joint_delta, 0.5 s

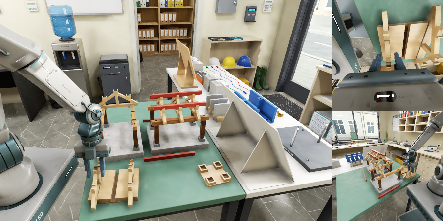R joints 34 14 64 146 -41 41 -35, 320 67 79, 4 -24 -97, 99 16 0, 38. Torso joints 524. Base. Camera 606 -452 637, -6 87 -49, 100 7 0

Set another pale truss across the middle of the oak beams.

R509493508499511501489462 B500500500
